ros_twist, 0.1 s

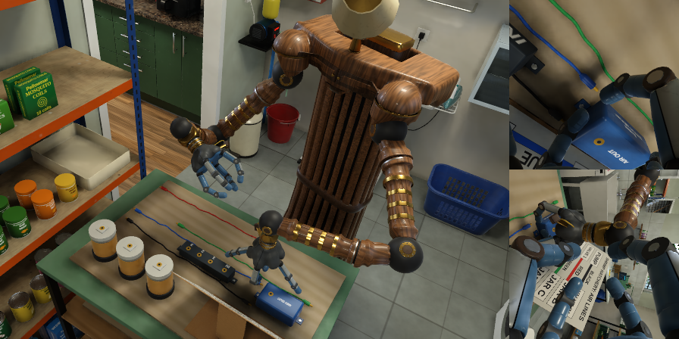R 562 -32 354, -5 93 -35, 69 29 66, 56, tips 0 -37 179, 38 0 179, 0 38 179, -38 0 179. L 570 176 70, -1 0 -100, -96 -29 1, 27, tips 0 23 163, 146 0 158, 0 -23 163, -144 0 159. Base. Camera 1339 731 1364, -58 -50 -65, -71 69 11

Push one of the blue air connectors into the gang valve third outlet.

right_twist: {linear: {x: 0.000, y: 0.000, z: 0.000}, angular: {x: 0.00, y: 0.00, z: 0.00}}
right_gripper: {position: 0.056}
right_thumb: {thumb_x: 0.000, thumb_y: 0.000, thumb_z: 0.000}
right_index: {index_x: 0.000, index_y: 0.000, index_z: 0.000}
right_middle: {middle_x: 0.000, middle_y: 0.000, middle_z: 0.000}
right_ring: {ring_x: 0.000, ring_y: 0.000, ring_z: 0.000}
left_twist: {linear: {x: -0.002, y: 0.003, z: -0.096}, angular: {x: -0.06, y: -0.02, z: 0.00}}
left_gripper: {position: 0.028}
left_thumb: {thumb_x: 0.000, thumb_y: 0.000, thumb_z: 0.000}
left_index: {index_x: 0.000, index_y: 0.000, index_z: 0.000}
left_middle: {middle_x: 0.000, middle_y: 0.000, middle_z: 0.000}
left_ring: {ring_x: 0.000, ring_y: 0.000, ring_z: 0.000}
cmd_vel: {linear: {x: 0.000, y: 0.000}, angular: {z: 0.00}}
